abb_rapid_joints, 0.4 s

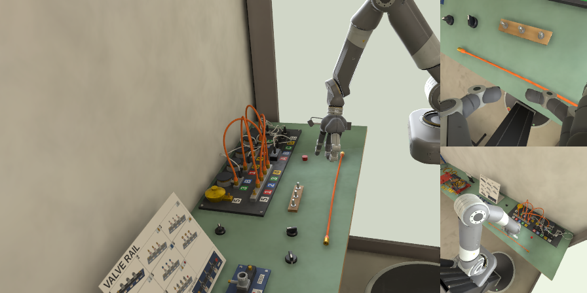R joints -3 25 -17 135 46 44 -1, 438 35 147, 6 41 -91, 30 -88 -37, 38, tips 0 -32 158, 30 124 157, 0 29 160, -30 125 157. Torso joints 879. Base. Camera 277 1547 1019, 33 -83 -46, -94 -31 -12
MoveAbsJ [-3.3,24.8,-16.6,135.2,46.2,43.9,-1.5], vmax, fine, tool0;
g_MoveTo 38.4;
Set_thumb [0.0,-32.3,158.1];
Set_index [30.3,124.3,157.4];
Set_middle [0.0,29.5,159.8];
Set_ring [-30.3,124.8,157.0];
Set_torso [878.6];
Set_base [0.0,0.0,0.0];

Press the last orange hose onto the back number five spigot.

MoveAbsJ [-18.6,25.6,-20.8,134.5,49.6,44.3,34.8], vmax, fine, tool0;
g_MoveTo 38.1;
Set_thumb [0.0,-32.7,158.1];
Set_index [30.3,124.7,157.2];
Set_middle [0.0,30.0,159.9];
Set_ring [-30.3,124.8,157.2];
Set_base [0.2,0.0,0.0];
